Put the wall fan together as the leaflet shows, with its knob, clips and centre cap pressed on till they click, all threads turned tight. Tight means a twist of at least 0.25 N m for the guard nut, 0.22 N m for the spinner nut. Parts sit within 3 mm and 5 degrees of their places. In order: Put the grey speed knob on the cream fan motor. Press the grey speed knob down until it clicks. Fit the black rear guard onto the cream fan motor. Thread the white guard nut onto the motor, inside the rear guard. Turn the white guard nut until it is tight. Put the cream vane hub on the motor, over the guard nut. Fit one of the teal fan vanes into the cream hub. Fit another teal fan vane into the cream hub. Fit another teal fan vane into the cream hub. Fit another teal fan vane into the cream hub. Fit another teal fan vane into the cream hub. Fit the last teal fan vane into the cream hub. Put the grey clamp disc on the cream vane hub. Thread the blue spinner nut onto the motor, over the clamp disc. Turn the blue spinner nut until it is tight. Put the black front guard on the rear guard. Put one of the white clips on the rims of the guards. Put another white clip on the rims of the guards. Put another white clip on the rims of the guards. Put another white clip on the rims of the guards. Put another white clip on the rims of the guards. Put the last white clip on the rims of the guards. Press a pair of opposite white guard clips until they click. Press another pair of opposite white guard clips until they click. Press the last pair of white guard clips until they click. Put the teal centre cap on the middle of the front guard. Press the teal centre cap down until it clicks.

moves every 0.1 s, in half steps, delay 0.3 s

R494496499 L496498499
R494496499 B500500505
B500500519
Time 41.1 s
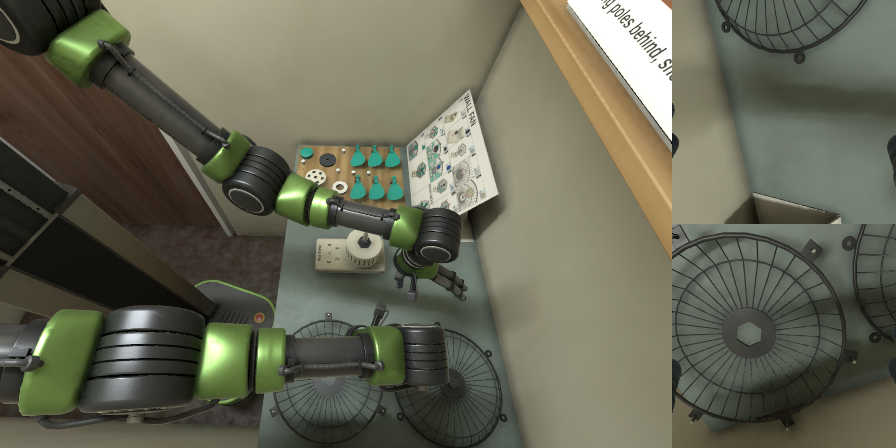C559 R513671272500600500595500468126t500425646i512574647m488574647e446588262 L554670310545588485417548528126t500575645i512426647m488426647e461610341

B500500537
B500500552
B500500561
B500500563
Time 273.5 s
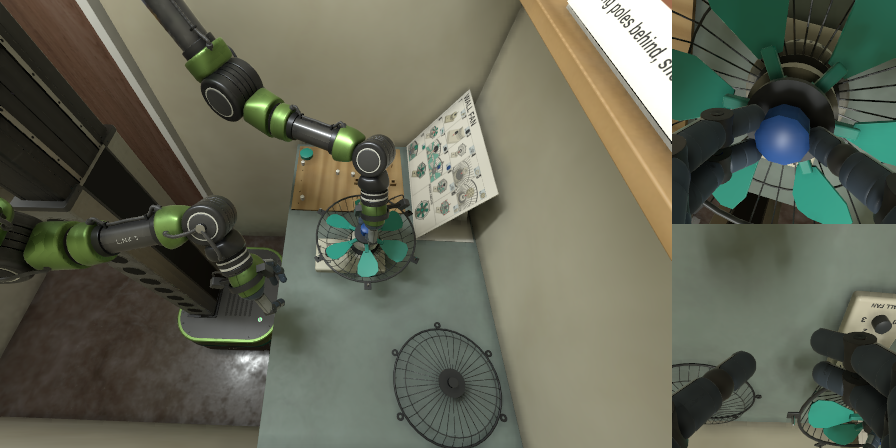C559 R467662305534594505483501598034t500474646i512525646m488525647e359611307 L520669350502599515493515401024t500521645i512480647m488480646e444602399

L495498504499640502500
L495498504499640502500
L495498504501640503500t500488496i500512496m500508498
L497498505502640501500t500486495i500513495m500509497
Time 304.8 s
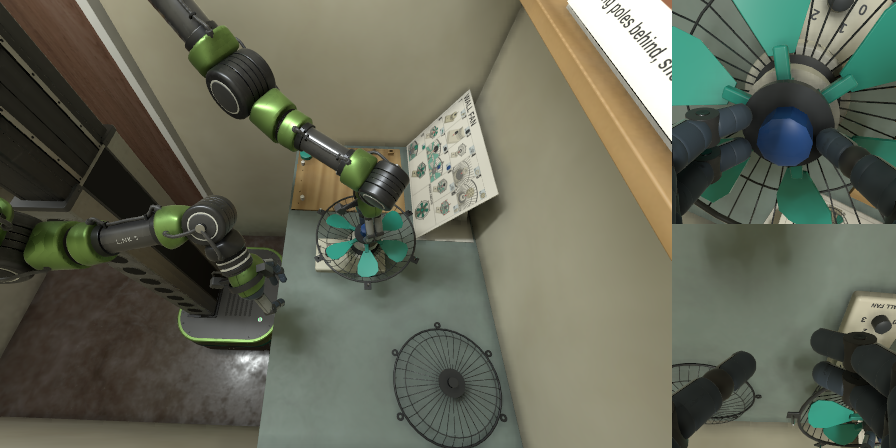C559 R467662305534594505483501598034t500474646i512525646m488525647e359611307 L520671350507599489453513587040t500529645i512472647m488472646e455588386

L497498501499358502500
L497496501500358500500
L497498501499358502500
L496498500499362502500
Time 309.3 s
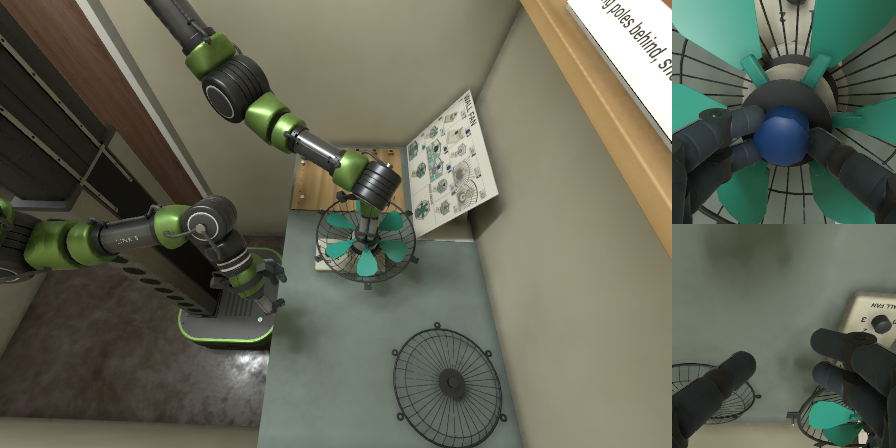C559 R467662305534594505483501598034t500474646i512525646m488525647e359611307 L520671351496599487524513596023t500520644i512480646m488480646e447595388

L497494501499526497500
L497494501499522497500
L497494501499518497500
L497494501501514498500
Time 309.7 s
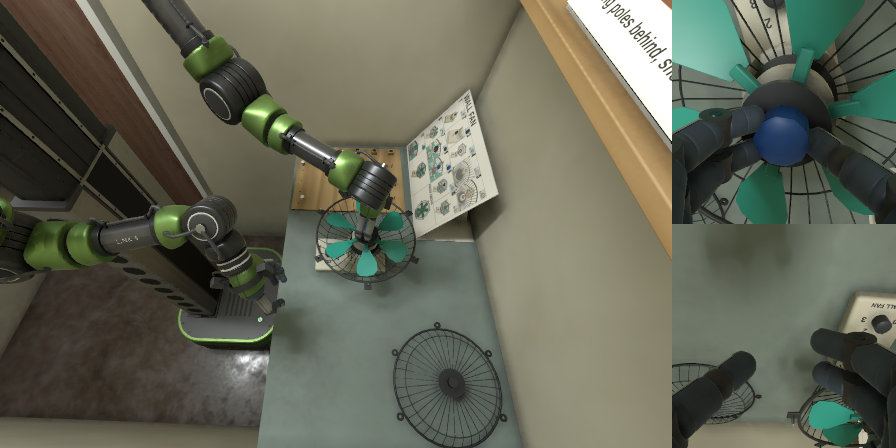C559 R467662305534594505483501598034t500474646i512525646m488525647e359611307 L520671351494599489540513591023t500520644i512480646m488480646e446597389

L497494501501510498500
L499494502500508500500
L499494502498508499500
L498494504498508499500
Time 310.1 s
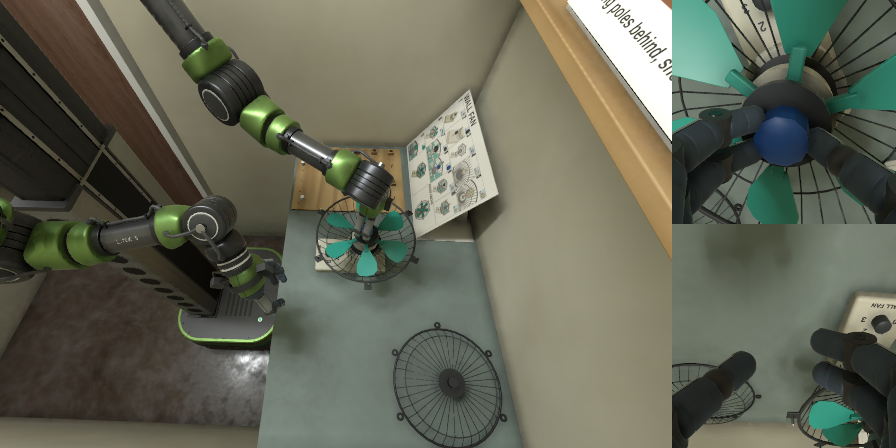C559 R467662305534594505483501598034t500474646i512525646m488525647e359611307 L520671351494599489548512587023t500521644i512480646m488480646e445598390

L496494503499510497500
L497494501501510498500
L497494501501508498500
L497494501500508500500
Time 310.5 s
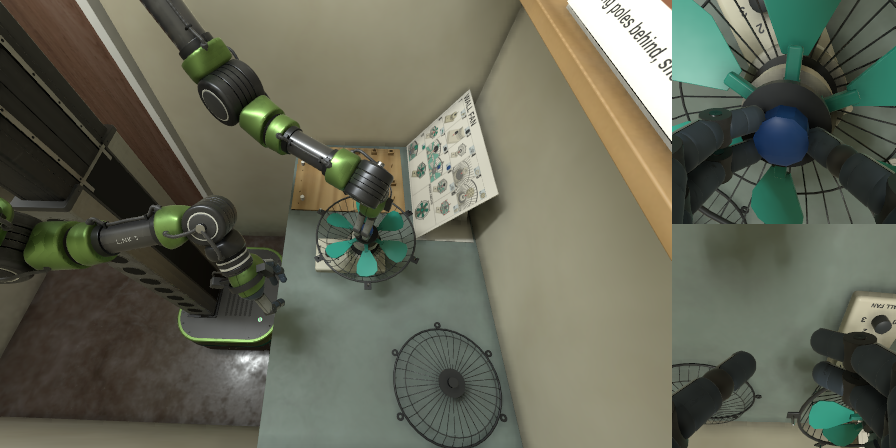C559 R467662305534594505483501598034t500474646i512525646m488525647e359611307 L520671351493599489551513585023t500520644i512480646m488480646e444598390

L497494501500508500500
L497494501500510500500
L497494501501510498500
L496494503499510497500
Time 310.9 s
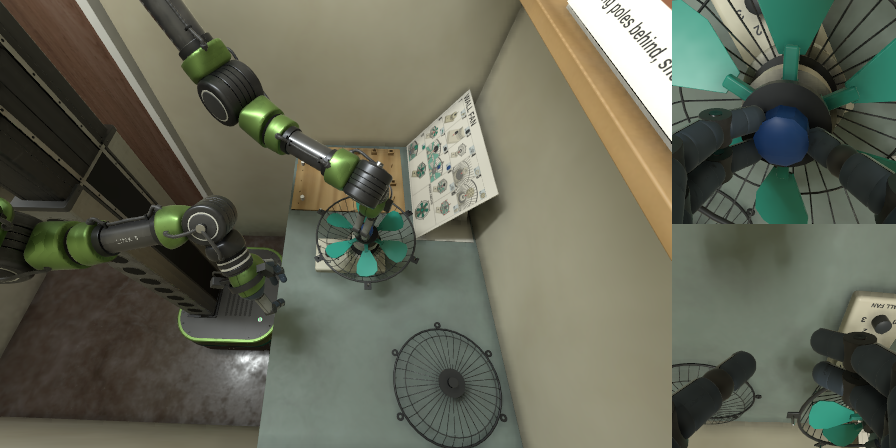C559 R467662305534594505483501598034t500474646i512525646m488525647e359611307 L520671351493599490555513582023t500521644i512480646m488480646e444599390

L496494503499508497500
L496494503498508499500
L499494502500508500500
L499494502500510500500
